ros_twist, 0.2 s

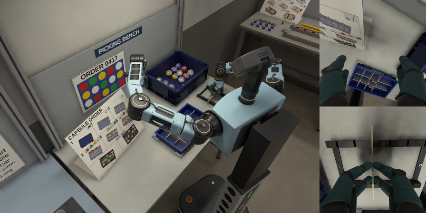R 446 -280 45, 0 0 -100, -97 -25 0, 1, tips 19 -9 131, 19 9 131, -19 9 131, -19 -8 131. L 550 254 250, 0 0 -100, 64 -77 0, 112, tips 18 66 131, 19 -66 131, -19 -66 131, -19 66 131. Base. Camera -332 703 1160, 58 -38 -72, -55 -83 0

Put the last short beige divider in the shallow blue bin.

right_twist: {linear: {x: 0.000, y: 0.000, z: 0.000}, angular: {x: 0.00, y: 0.00, z: 0.00}}
right_gripper: {position: 0.000}
right_thumb: {thumb_x: 0.000, thumb_y: 0.037, thumb_z: -0.021}
right_index: {index_x: 0.000, index_y: -0.061, index_z: -0.033}
right_middle: {middle_x: 0.000, middle_y: -0.068, middle_z: -0.038}
right_ring: {ring_x: 0.000, ring_y: 0.048, ring_z: -0.032}
left_twist: {linear: {x: 0.000, y: 0.000, z: 0.000}, angular: {x: 0.00, y: 0.00, z: 0.00}}
left_gripper: {position: 0.112}
left_thumb: {thumb_x: 0.000, thumb_y: 0.000, thumb_z: 0.000}
left_index: {index_x: 0.000, index_y: 0.000, index_z: 0.000}
left_middle: {middle_x: 0.000, middle_y: 0.000, middle_z: 0.000}
left_ring: {ring_x: 0.000, ring_y: 0.000, ring_z: 0.000}
cmd_vel: {linear: {x: 0.000, y: 0.000}, angular: {z: 0.00}}
